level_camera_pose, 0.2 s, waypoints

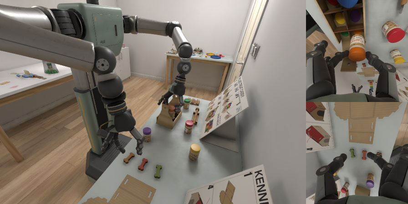R -73 395 328, 23 94 -25, -89 31 32, 52, tips 0 -36 145, 23 103 129, 0 34 146, -23 103 129. L 118 434 667, -23 95 -24, 73 0 -69, 38, tips 0 29 145, 23 -77 145, 0 -26 146, -23 -78 145. Base. Camera 566, 1 51 86, 100 -2 0
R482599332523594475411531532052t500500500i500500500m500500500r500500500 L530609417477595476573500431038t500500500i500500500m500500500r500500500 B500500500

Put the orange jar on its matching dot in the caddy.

L530616417478595476573500431023t500492498i500499500m500512497
